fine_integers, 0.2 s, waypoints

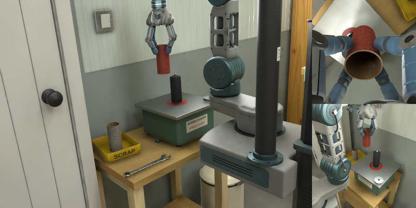R 499 13 399, 0 0 -100, 100 0 0, 47, tips 0 -34 157, 34 0 157, 0 32 157, -33 0 157. Camera -452 820 566, 75 -59 -30, -64 -77 -8
49939,1318,39866,-22199,-22171,-24,4701,0,-3444,15711,3364,0,15736,0,3157,15749,-3329,0,15692

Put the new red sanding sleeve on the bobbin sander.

51083,-3851,39785,-22240,-22184,24,3256,0,-2697,15460,2076,0,15261,-50,1713,15236,-2210,0,15337
